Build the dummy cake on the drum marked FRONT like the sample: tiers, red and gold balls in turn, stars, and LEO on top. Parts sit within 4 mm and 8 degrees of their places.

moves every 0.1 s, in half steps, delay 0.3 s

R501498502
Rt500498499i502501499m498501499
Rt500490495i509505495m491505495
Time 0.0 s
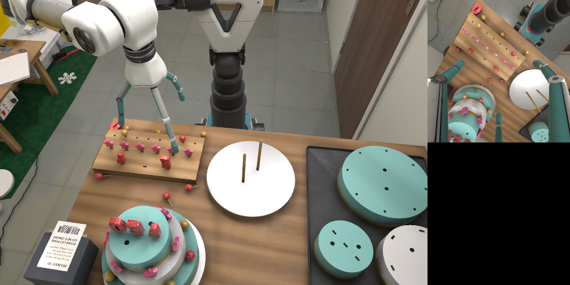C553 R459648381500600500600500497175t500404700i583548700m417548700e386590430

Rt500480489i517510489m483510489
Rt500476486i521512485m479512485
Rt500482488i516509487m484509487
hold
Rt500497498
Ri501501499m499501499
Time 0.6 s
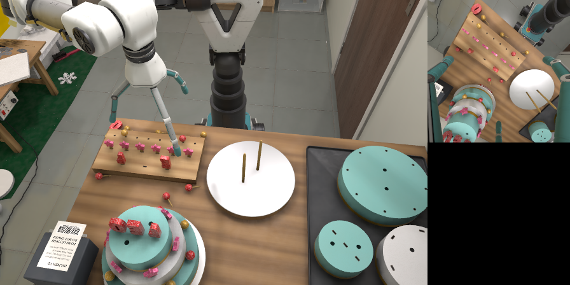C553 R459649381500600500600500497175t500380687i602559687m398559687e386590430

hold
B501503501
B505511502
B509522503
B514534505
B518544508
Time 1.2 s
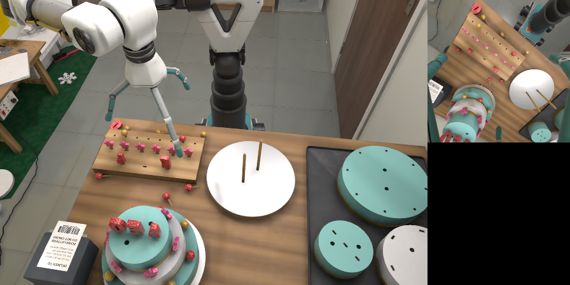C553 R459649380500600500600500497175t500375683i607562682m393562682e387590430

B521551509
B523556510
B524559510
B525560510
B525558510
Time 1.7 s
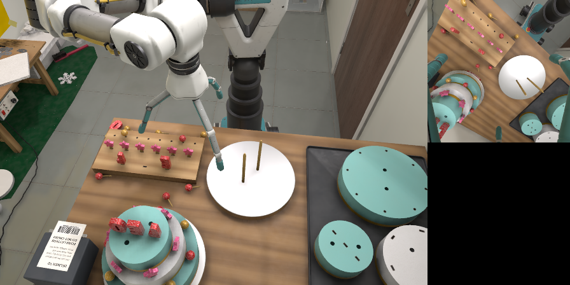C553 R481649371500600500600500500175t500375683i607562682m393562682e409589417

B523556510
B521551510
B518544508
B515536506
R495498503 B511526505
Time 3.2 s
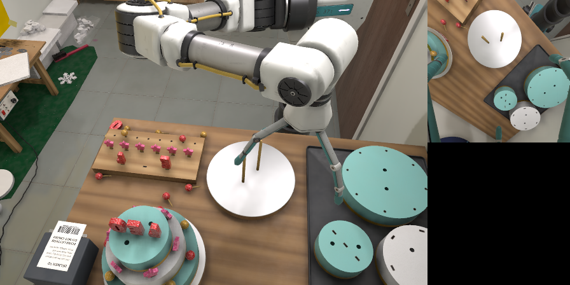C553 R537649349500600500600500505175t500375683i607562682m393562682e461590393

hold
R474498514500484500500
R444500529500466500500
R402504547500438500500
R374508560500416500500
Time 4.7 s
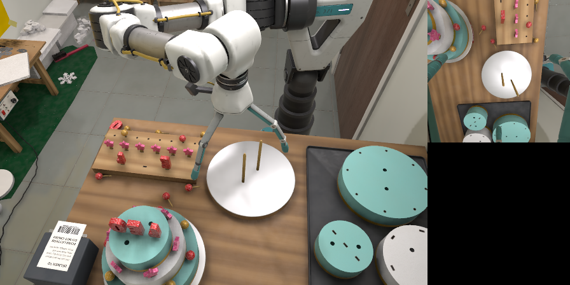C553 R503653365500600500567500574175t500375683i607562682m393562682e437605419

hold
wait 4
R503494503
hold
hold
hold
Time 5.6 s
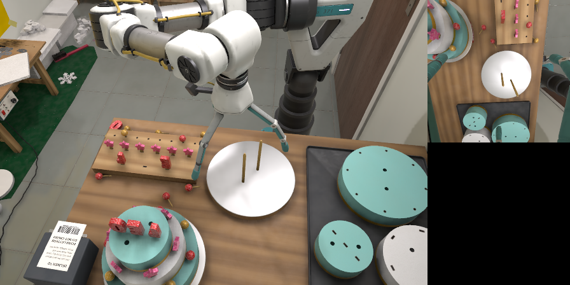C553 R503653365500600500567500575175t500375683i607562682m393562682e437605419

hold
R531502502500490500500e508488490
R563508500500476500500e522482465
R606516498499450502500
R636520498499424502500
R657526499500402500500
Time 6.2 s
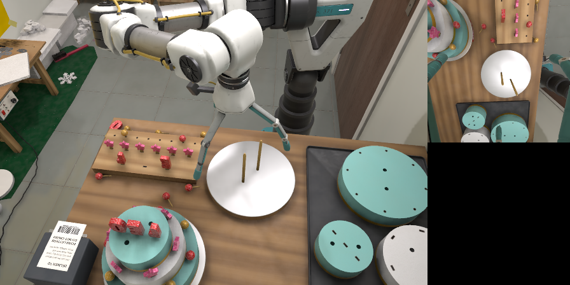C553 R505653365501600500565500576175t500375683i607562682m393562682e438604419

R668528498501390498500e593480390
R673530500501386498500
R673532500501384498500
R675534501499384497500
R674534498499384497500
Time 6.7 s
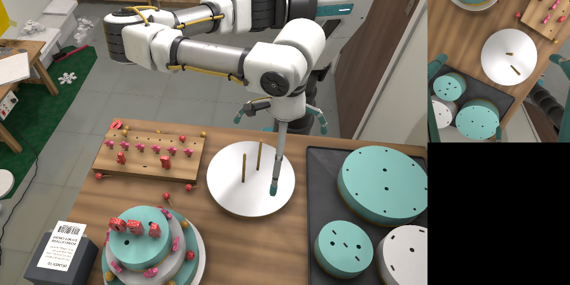C553 R533658364499600500511500599175t500375683i607562682m393562682e451599400

R674534498499384497500e642512413
R673538500499384497500
R671542499499384497500
R670546499499386497500
R657550499499398497500
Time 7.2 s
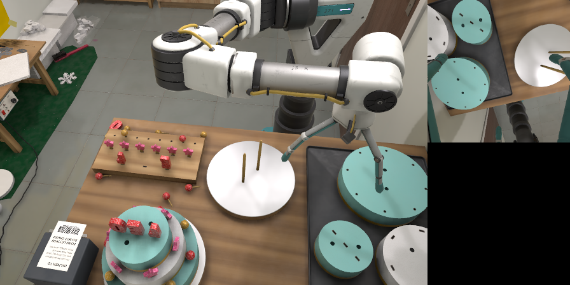C553 R565665363500600500441499580175t500375683i607562682m393562682e479598377

R639552501498416499500
R601554501498444499500
R563552502498468499500
R531538502
hold
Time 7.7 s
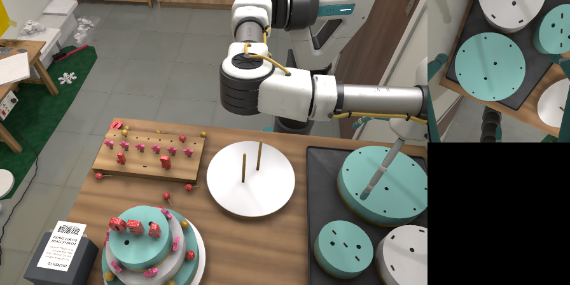C553 R599675362500600501401500517175t500375683i607562682m393562682e510604366

hold
hold
hold
hold
hold
hold
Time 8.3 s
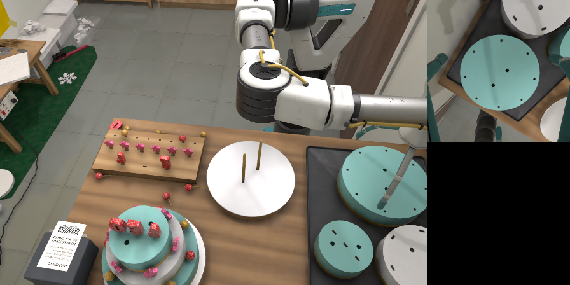C553 R607682362500600500400500503175t500375683i607562682m393562682e518608364

hold
R500518500
R499538497
R499554497
R499556497
R500548500
R501538503
R501526503
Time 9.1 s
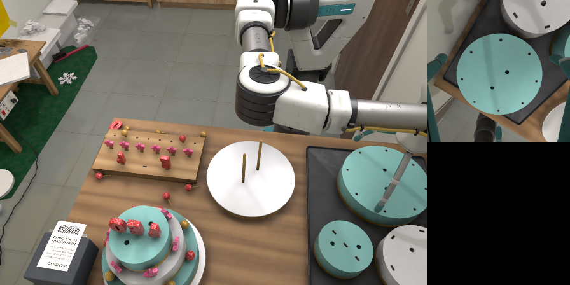C553 R606686362500600500400500503175t500375683i607562682m393562682e518611364

R503516503
hold
hold
hold
hold
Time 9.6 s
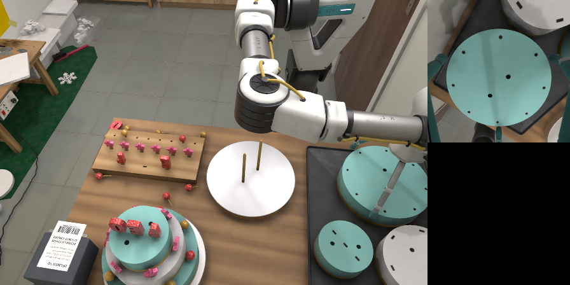C553 R606695362500600500400500503175t500375683i607562682m393562682e518615364

Rt500507503i494497503m506497503
Rt500513507i490494508m510494508
Rt500512506i489494508m511494508
Rt500500499i500500499m500500499
Rt500503501i494496502m506496502
Rt500509503i487492505m512492504
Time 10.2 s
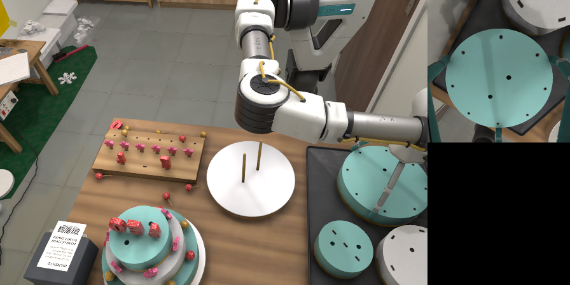C553 R606695362500600500400500503175t500382686i603560686m398559686e518616364

Rt500513506i483490508m517490508
Rt500513506m516491507
R502484501e496488501
R500460500
R488426498500502500500
R465394497500508500500
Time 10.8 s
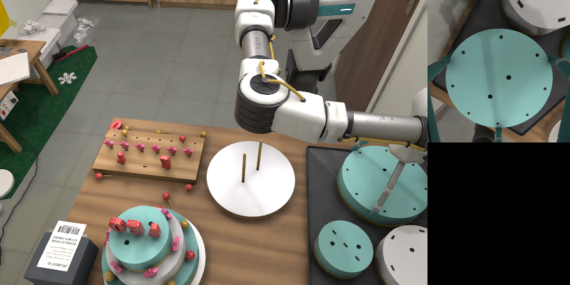C553 R606695362500600500400500503175t500382685i602559685m399558685e518616364

R437376491500516500500
R410372486500524500500
R389378485500528500500
R372388484502530501500
R362402489502530501500
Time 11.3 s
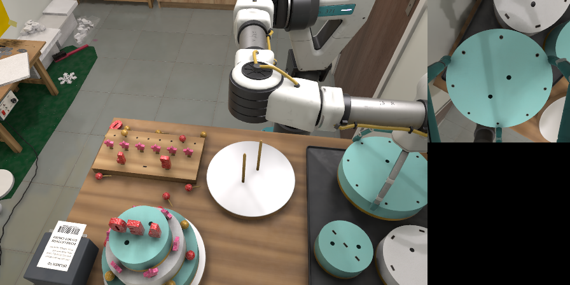C553 R602681361500600500400500507175t500383686i602559685m399559685e513607365

R353414492501530503500
R348430501501528503500
R342446512499528502500e363488574
R339458525499530502500e360494588
R337464537499530502500e365502598
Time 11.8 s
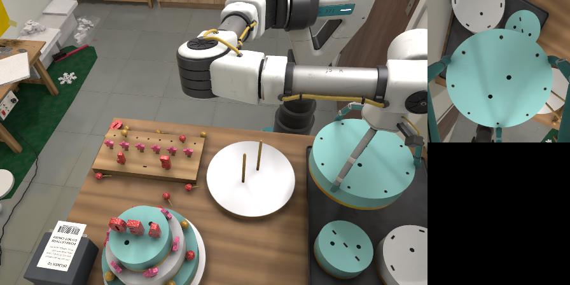C553 R576659357501600500404501527175t500383686i602559685m399559685e488598373

R342468549502530501500e371512606
R345470557502530501500
R358480557501526503500
R376496555501520503500
R409518543501514503500
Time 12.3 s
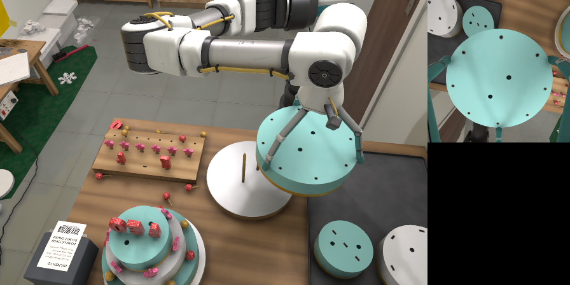C553 R542650362501600499412501547175t500383686i602559685m399559685e460597391

R444536527
R474538514
hold
R501510504
hold
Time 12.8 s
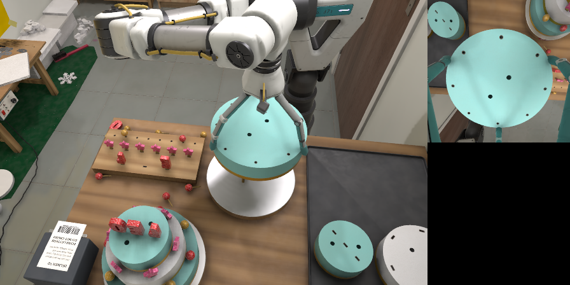C553 R518650371501600500419501559175t500383686i602559685m399559685e443604410

hold
hold
hold
hold
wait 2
R504500501500502500500
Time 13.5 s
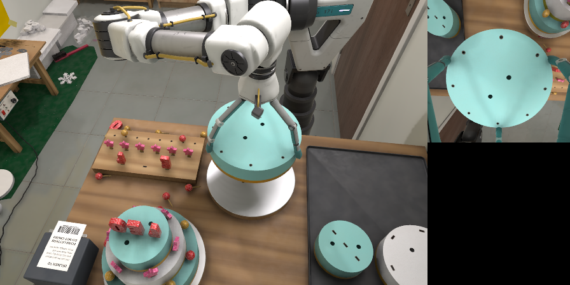C553 R517654372500600500419500559175t500383686i602559685m399559685e441605411

R504502501
R504506499
R504508501
R504510501
R503510503
R503510503
R501510503
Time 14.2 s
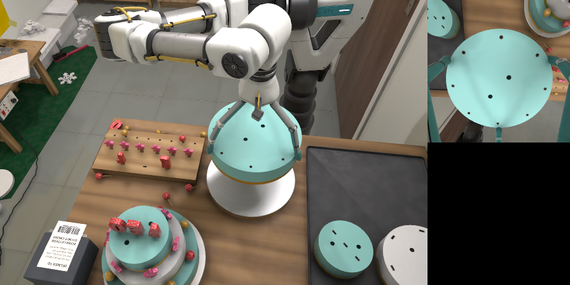C553 R517655372500600500420500560175t500383686i602559685m399559685e441606411

R501510503
R501510503
R503508503
R504504501
hold
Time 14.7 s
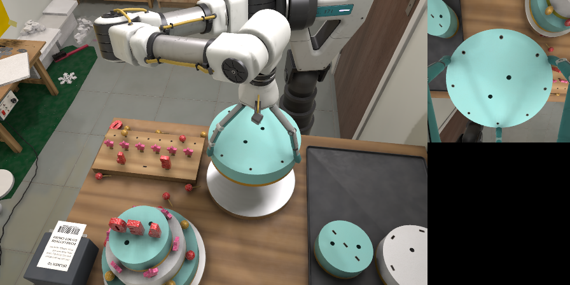C553 R517658372500600500420500560175t500383686i602559685m399559685e441607411

hold
hold
R501512503
R501526503
R501544503t501511505m516492508e489512515
R503556503
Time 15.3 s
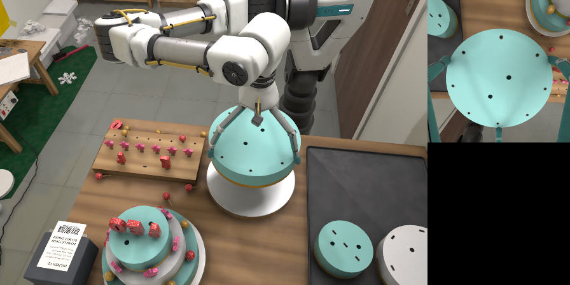C553 R517659372500600500420500560175t500383686i602559685m399559685e441607411

R503572503498500499500
R503584503
R501592503
R501590503
R501578503
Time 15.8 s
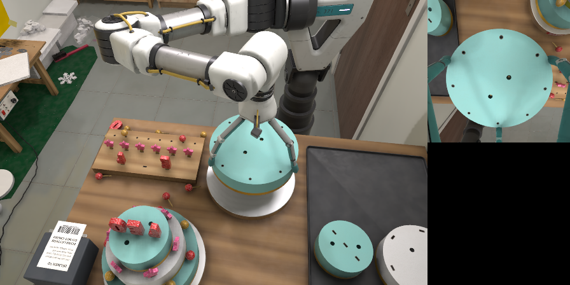C553 R517668372500600500420500560175t500383686i602559685m399559685e440610412

R503562503
R503544503
R501528503
R501518503
R502510501
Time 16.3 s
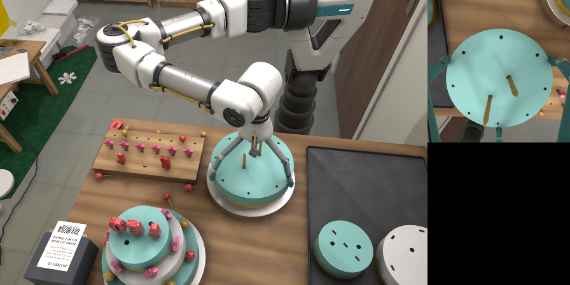C553 R517687372500600500420501560175t500383686i602559685m399559685e439616413

hold
hold
hold
R501498503
hold
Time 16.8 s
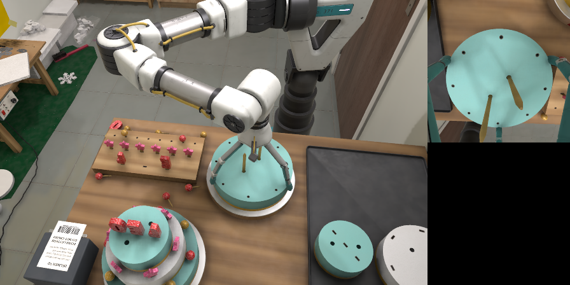C553 R517691372501600500420501560175t500383686i602559685m399559685e439617414

hold
Rt501506503i492496504m508496504
Rt500499500i500500501m500500501
Rt500499499i501500499m499500499
Rt500498499i501501499m499501499
Rt500498499i502501499m498501499
Rt500496499i502502499m497502499
Rt500494498i504502498m496502498
hold
Rt500498499
Ri501500500m499500500
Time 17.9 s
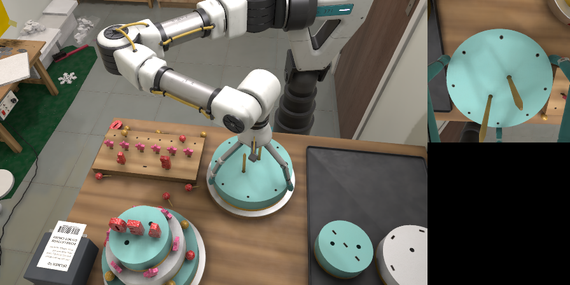C553 R517691372501600500420501560175t500379684i605561683m396561684e439617414

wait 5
R503496503
R503490503
R503480503
R502462501
R502442501e498480506
R502438501e498480506
Re498486506
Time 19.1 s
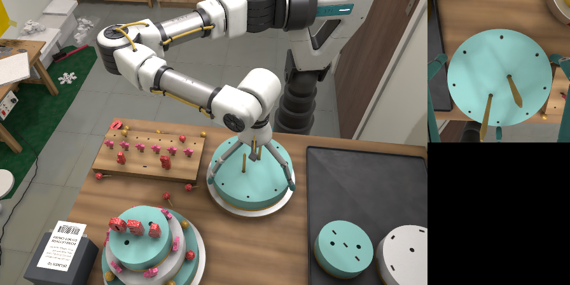C553 R517690372501600500420501560175t500375683i608562682m393562682e439617414

R503478503
hold
hold
hold
R521482488499506502500t500504501i497498501m502498501
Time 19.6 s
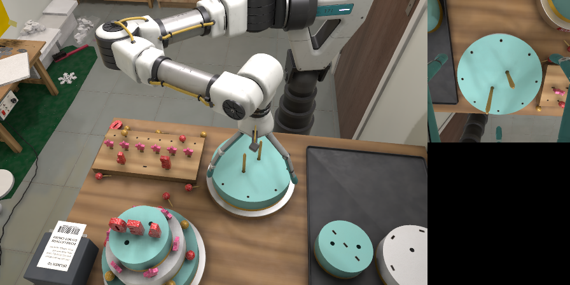C553 R517681372501600500420501560175t500375683i608562682m393562682e439614414

R545468473500514500500t500510505i492495505m508495505
R581462447500534500500t500513507i489494507m510494507
R609466427500554500500t500512508i490495508m510495507e580470394
R630474416500570500500t500510507i490495508m509495507e601468382
R638480412500578500500t500505504i491495508m509494508e615472385
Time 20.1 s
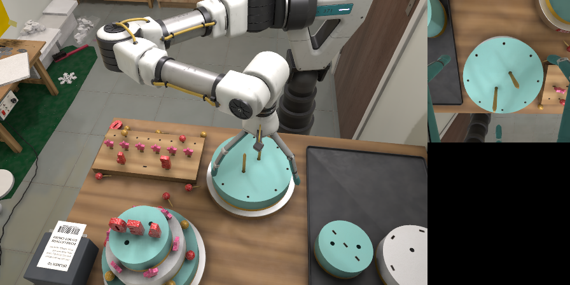C553 R519679370500600499421501562175t500380685i604560684m395560684e441613410

R640486411500580500500t500506504i495497504m504497504e623476394
R639488410498580499500i496497502m504497503
R639492410498580499500t500507503i493496503m506497502
R638494410498580499500t500502501i499499501m502499501
R639498410498580499500
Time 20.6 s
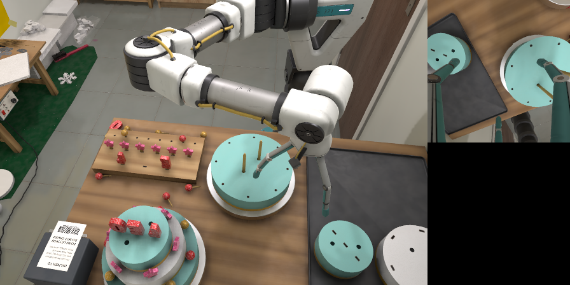C553 R547673351500600501462499593175t500396695i590552696m409552695e462606386

R639500410498580499500
R639502410497578501500
R639504410497578501500
R639508410497578501500
R635512413496576499500
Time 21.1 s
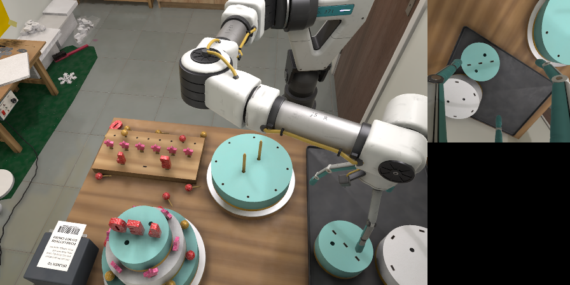C553 R572673334500600501513499599175t500399697i588551697m412551696e492604370

R627518419496566499500
R611524430496552499500
R581532449496532499500
R551538469496516499500
R524530485
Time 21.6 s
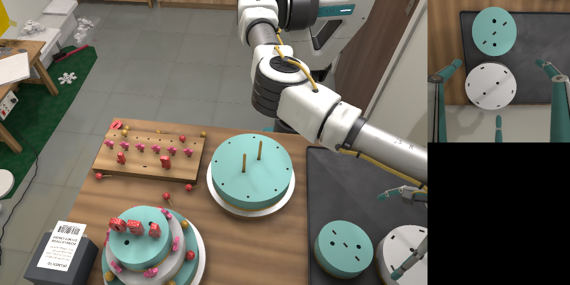C553 R602676314499600501565499576175t500399697i588551697m412551696e526606365

R508516494498502499500
hold
hold
hold
hold
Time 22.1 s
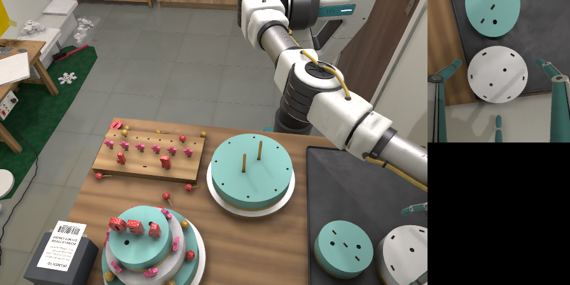C553 R611681308500600500573500569175t500399697i588551697m412551696e542610366

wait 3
R499514502
R498532499
R496546499
R498548499
R499542502
R501534504
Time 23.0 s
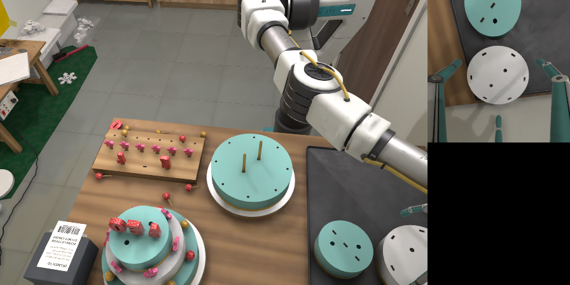C553 R611684308500600500573500569175t500399697i588551697m412551696e542612366

R501522503
R501512503
hold
hold
hold
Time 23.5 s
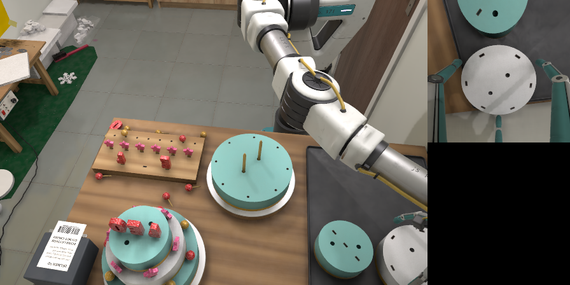C553 R610692307500600500573500569175t500399697i588551697m412551696e542616365

Rt500503502i497498502m502499502
Rt500509502i492495502m507496503
Rt500513502i489493502m511494503
Ri491495501m511494501
Rt500506500i495497500m505497500
Rt500505502i493496503m505497503
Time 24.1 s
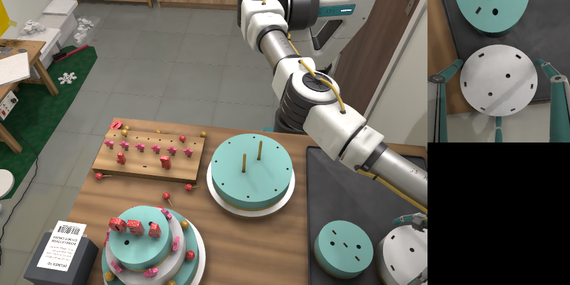C553 R610693307500600500573500569175t500402698i585549698m414550698e542617365

Rt500510503i485492504m513492505
Rt500516504i478487506m521487506
R501494503m522488505
R501474503
R498448506500498500500
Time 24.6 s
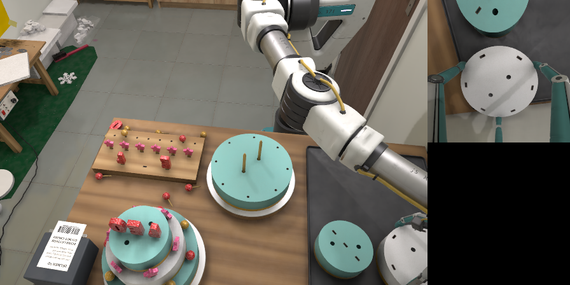C553 R610693307500600500573500569168t500411699i578545699m420546699e542617365

R487416521500488500500m520488505
R469396540500476500500
R447386562500458500500
R431388580500444500500
R418394592500436500500e375438508
